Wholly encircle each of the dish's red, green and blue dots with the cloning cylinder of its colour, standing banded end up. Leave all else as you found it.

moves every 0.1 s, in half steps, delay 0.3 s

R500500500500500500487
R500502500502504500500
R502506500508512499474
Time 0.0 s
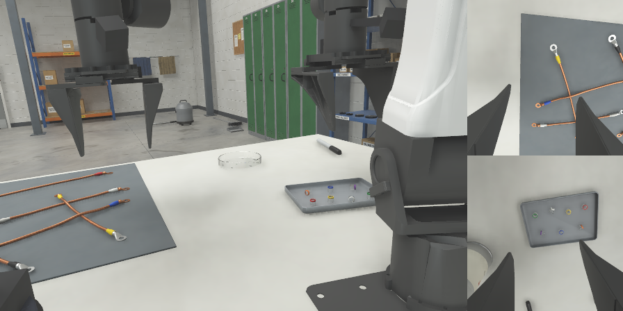C515 R544525359500600500402500479075 L465524345501600500402501479075

R504516500514520499500
R506526499516526500487
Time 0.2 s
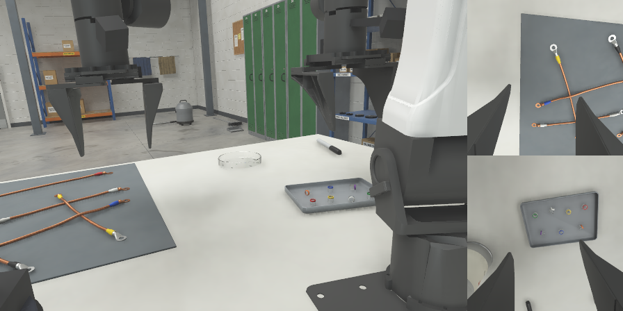C515 R544525359500600500402500479064 L465524345501600500402501479075

R508536499518530498500
R510546497520532498487
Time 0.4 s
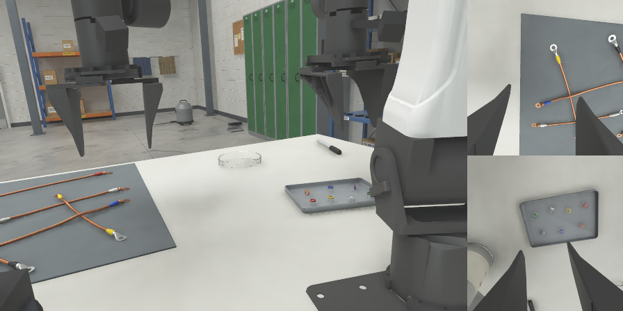C515 R544525359500600503401501484049 L465524345501600500402501479075

R512550499522534498500
R512550499522534498496
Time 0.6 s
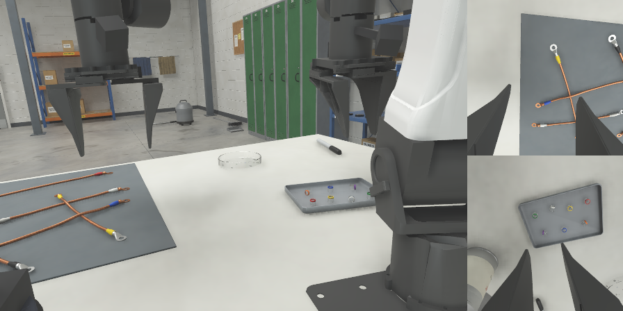C515 R545528359501600508400501492036 L465524345501600500402501479075

R512544501522534498500
R510538499522532498500
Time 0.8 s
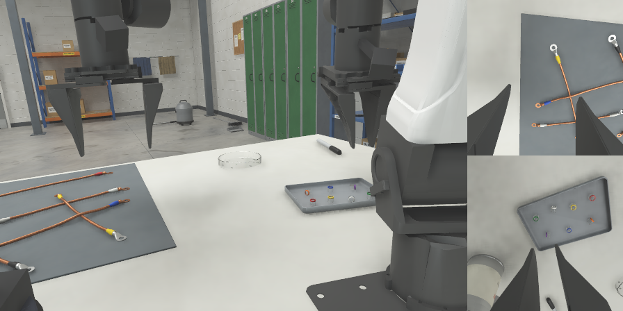C515 R546532359503599515400502503023 L465524345501600500402501479075

R506526501518528500500
R504516500516524500500
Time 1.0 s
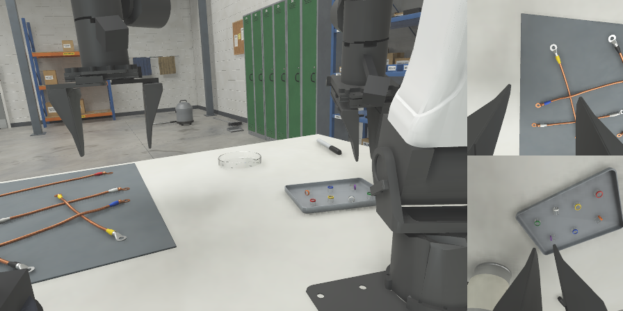C515 R547537359505598521401502514019 L465524345501600500402501479075

R502510500512518499500
hold
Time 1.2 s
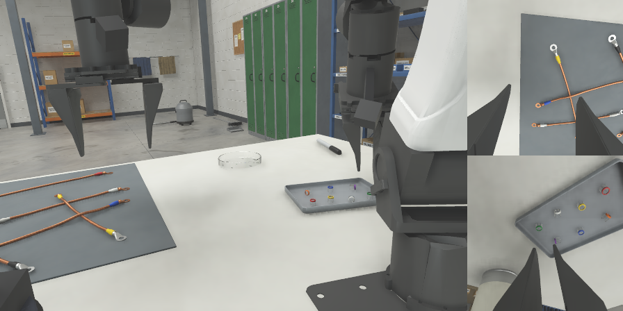C515 R548541359509595528404501526019 L465524345501600500402501479075

hold
hold
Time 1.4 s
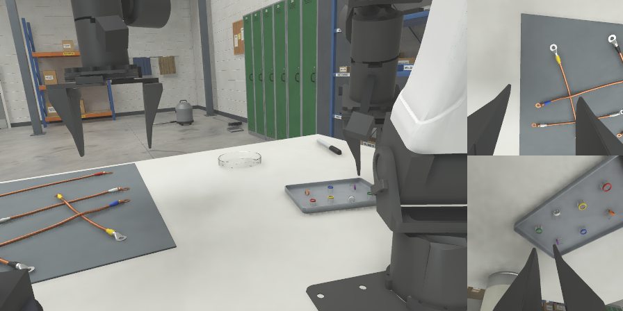C515 R548541359510594531405500531019 L465524345501600500402501479075

R502506500
R504512498
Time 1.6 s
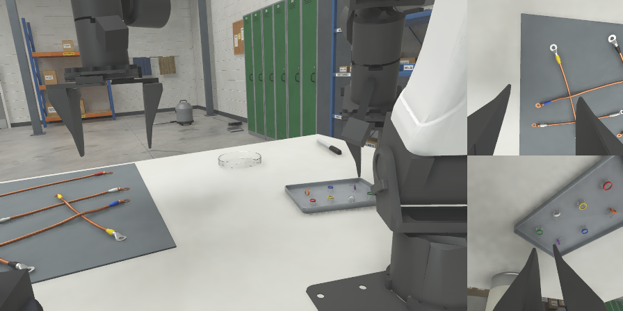C515 R548542359511594532406500534019 L465524345501600500402501479075

R504520498
R504524498
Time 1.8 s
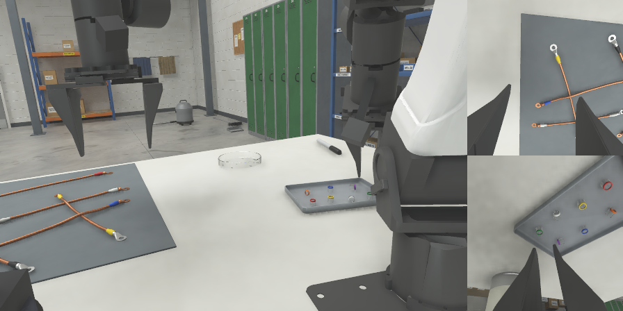C515 R548542359511594532406500534019 L465524345501600500402501479075

R504526498
R502524498
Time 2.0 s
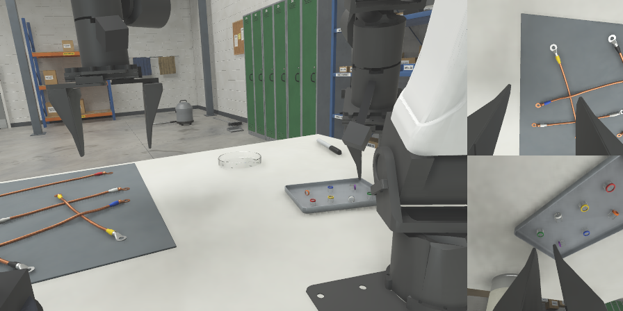C515 R548543358511594532406500534019 L465524345501600500402501479075

R502520500
R500514502
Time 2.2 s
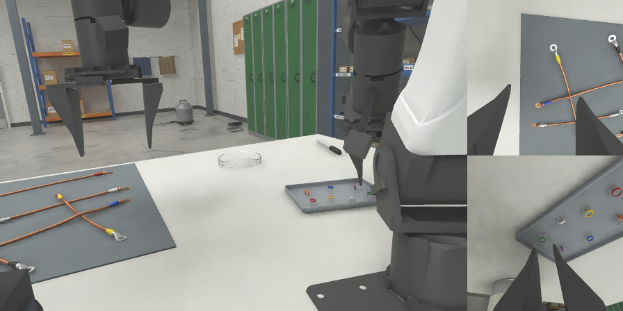C515 R549546358512594532406500534019 L465524345501600500402501479075

R500508502
R500504500
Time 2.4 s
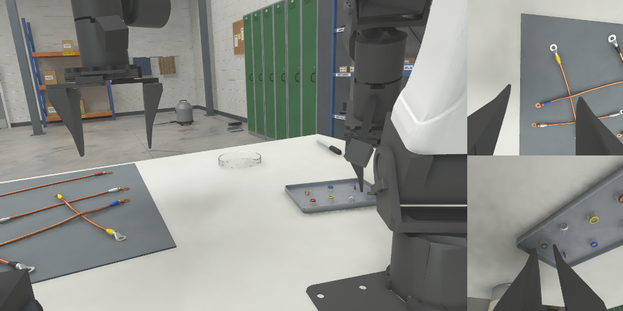C515 R549548358512594532406500534019 L465524345501600500402501479075

hold
hold
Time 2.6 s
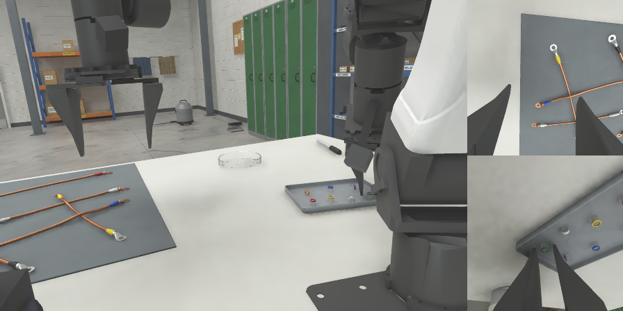C515 R549549358512594533406500534019 L465524345501600500402501479075

R500500500500500500488
hold
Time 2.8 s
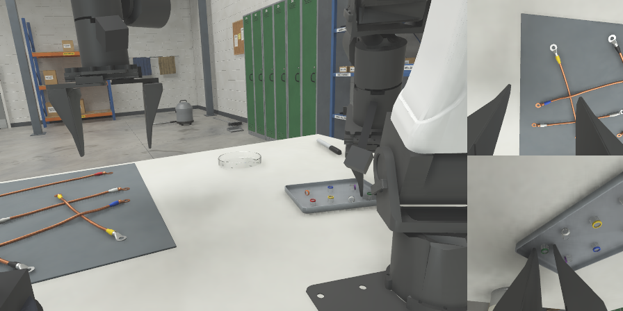C515 R549549358512594532406500534019 L465524345501600500402501479075

hold
hold
hold
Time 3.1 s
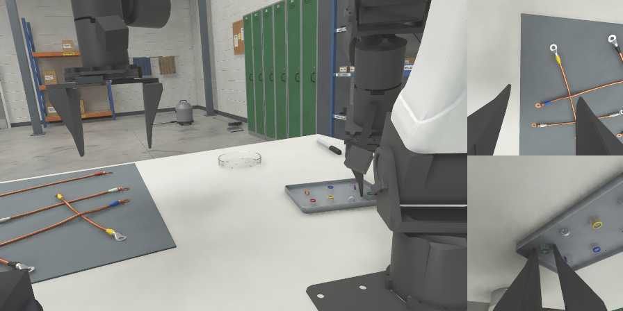C515 R549549358512594532406500534009 L465524345501600500402501479075

R500492500
R500484500
R500474500
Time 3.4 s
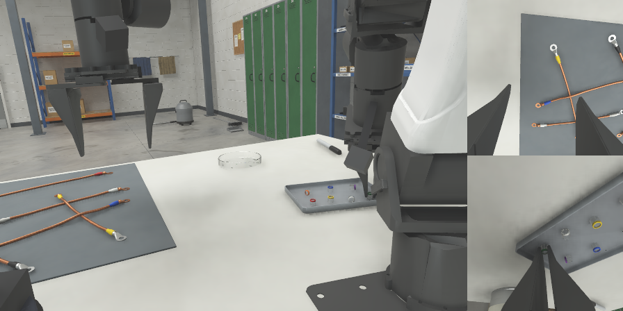C515 R549549358512594532406500534007 L465524345501600500402501479075

R500470500
R500478500
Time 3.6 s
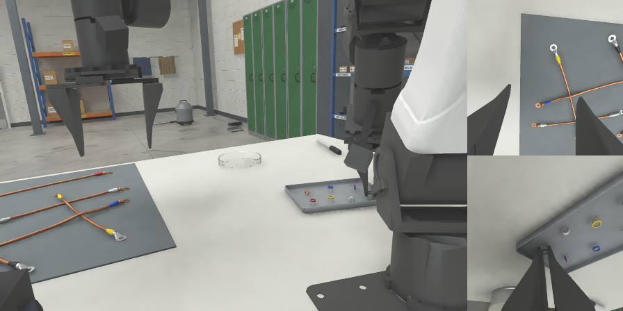C515 R549548358512594532406500534007 L465524345501600500402501479075

hold
hold
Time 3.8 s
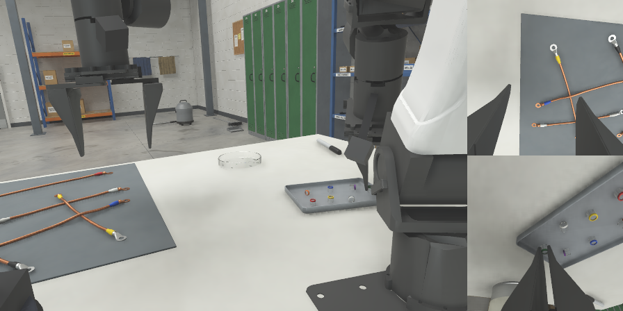C515 R549546358512594532406500534007 L465524345501600500402501479075

hold
R491490513500492500500
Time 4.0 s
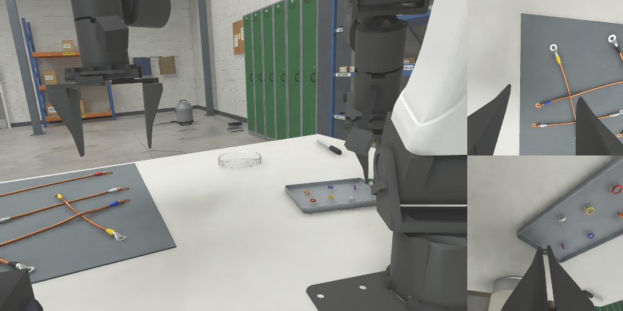C515 R549544358512594532406500534007 L465524345501600500402501479075

R477482528500486500500
R457480550500480500500
R439482568500476500500
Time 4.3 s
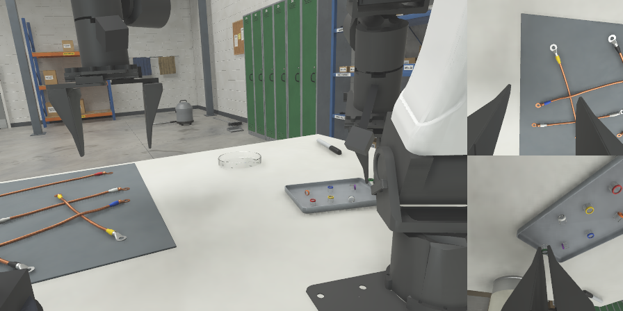C515 R548543359511594533405500533007 L465524345501600500402501479075

R426484581500474500500
R419486590500470500500
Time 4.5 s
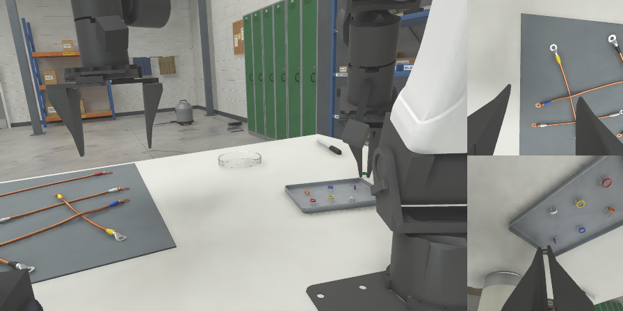C515 R545541363509594533404500527007 L465524345501600500402501479075

R415492592500468500500
R415498592500468500500
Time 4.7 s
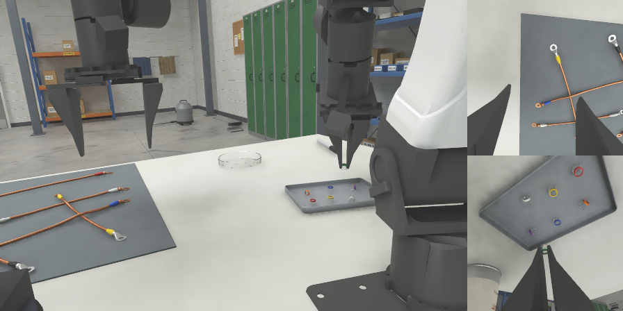C515 R540540368507594534402500521007 L465524345501600500402501479075

R416502594500468500500
R418504596500466500500
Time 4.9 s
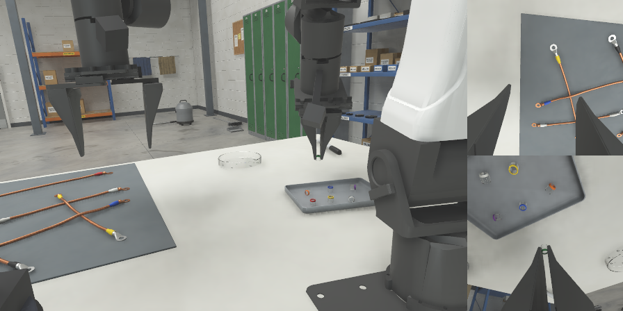C515 R531539379503594535400500508007 L465524345501600500402501479075

R418506596500466500500
R419510592500468498500
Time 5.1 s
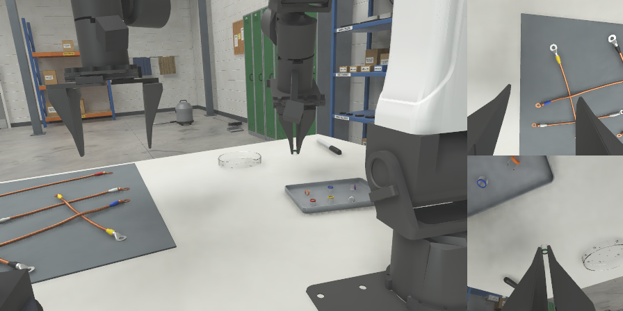C515 R525539386500594535400500500007 L465524345501600500402501479075

R428514581500470498500
R439516566498472500500
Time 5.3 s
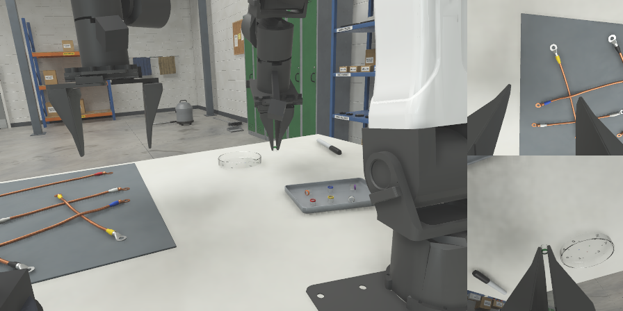C515 R515539397495594535401500487007 L465524345501600500402501479075

R457518544498476500500
R475518526500480500500
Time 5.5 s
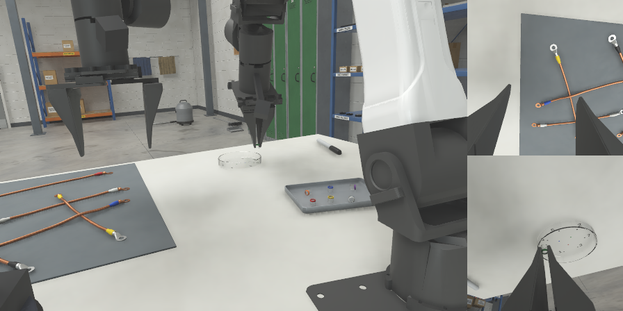C515 R508540405493594534403501477007 L465524345501600500402501479075

R489512511500488500500
hold
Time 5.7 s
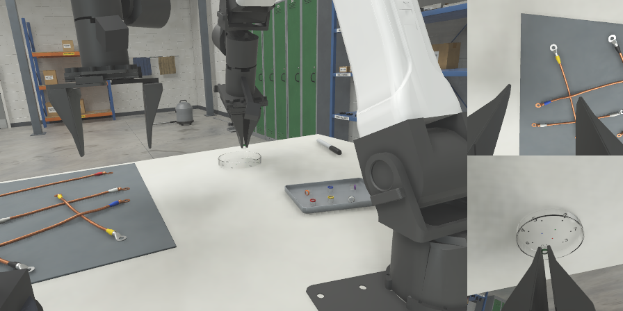C515 R504541410490594533404500471007 L465524345501600500402501479075

hold
hold
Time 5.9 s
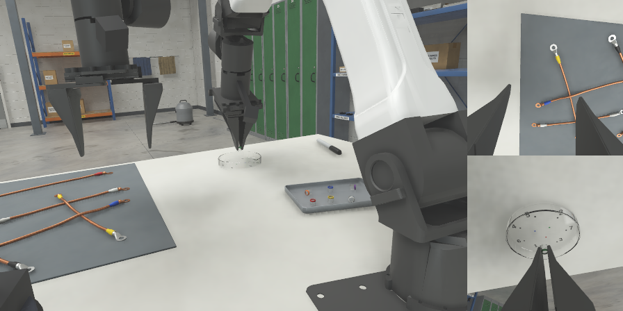C515 R503543411488594533406500466007 L465524345501600500402501479075

R496508498
R493516493
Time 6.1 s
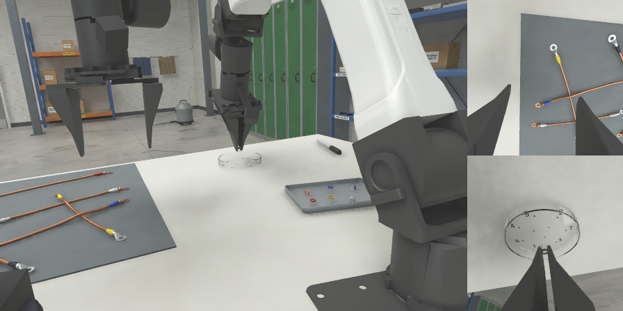C515 R502543412488594533406500465007 L465524345501600500402501479075

R491522491
R493524493
R494520497
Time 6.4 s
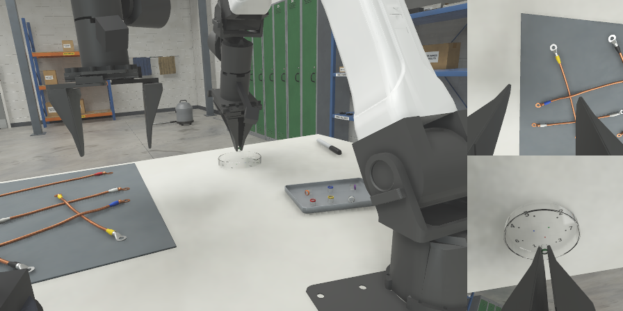C515 R502544412488594533406500465007 L465524345501600500402501479075

R498516500
hold
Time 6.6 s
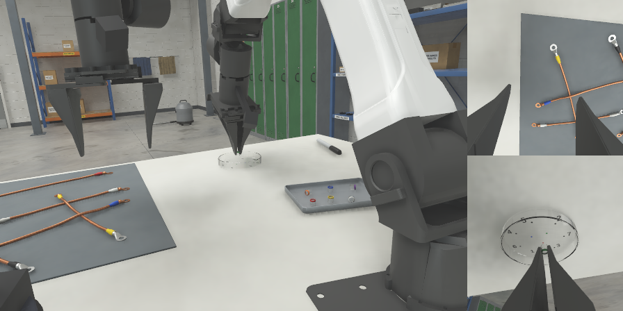C515 R501545411488594533407500464007 L465524345501600500402501479075

hold
R500502502
